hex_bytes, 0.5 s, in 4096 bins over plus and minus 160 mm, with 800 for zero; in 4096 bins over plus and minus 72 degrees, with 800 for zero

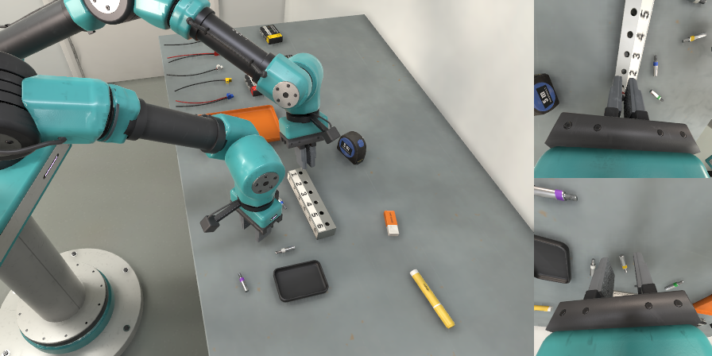R 3 712 452, 2 100 0, -69 1 72, 32. L 111 674 605, 14 92 -36, -95 1 -32, 8. Camera 759, 3 77 63, 100 -4 0

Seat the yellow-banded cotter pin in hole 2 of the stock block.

8007DE91D8008017E8CB37A981C879800800800FFF
